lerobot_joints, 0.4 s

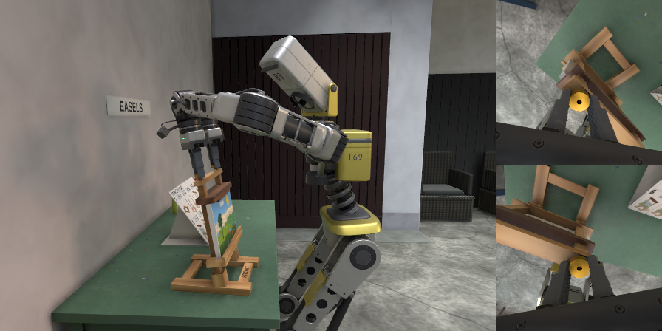R joints 118 4 -103 78 129 -87 42, 398 46 1042, -16 3 -99, 45 -89 -10, 25. L joints 114 46 -99 95 114 -105 -103, 420 226 1042, -17 3 -98, 44 -89 -10, 25. Torso joints 367. Base. Camera 243 1157 1198, 4 -99 -14, -100 -3 -1
{"right_j1.pos": 118.2, "right_j2.pos": 4.2, "right_j3.pos": -103.2, "right_j4.pos": 78.4, "right_j5.pos": 128.9, "right_j6.pos": -87.5, "right_j7.pos": 42.2, "right_grip.pos": 23, "left_j1.pos": 113.6, "left_j2.pos": 45.9, "left_j3.pos": -98.7, "left_j4.pos": 95.0, "left_j5.pos": 113.6, "left_j6.pos": -104.6, "left_j7.pos": -103.1, "left_grip.pos": 23, "t1.pos": 366.9, "forward.pos": 0.0, "left.pos": 0.0, "turn_left.pos": 0.0}

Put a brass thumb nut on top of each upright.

{"right_j1.pos": 124.3, "right_j2.pos": 2.3, "right_j3.pos": -112.0, "right_j4.pos": 78.6, "right_j5.pos": 137.6, "right_j6.pos": -82.1, "right_j7.pos": 88.0, "right_grip.pos": 18, "left_j1.pos": 109.1, "left_j2.pos": 46.5, "left_j3.pos": -92.9, "left_j4.pos": 95.5, "left_j5.pos": 110.7, "left_j6.pos": -107.0, "left_j7.pos": -152.3, "left_grip.pos": 18, "t1.pos": 366.6, "forward.pos": 0.0, "left.pos": 0.0, "turn_left.pos": 0.0}
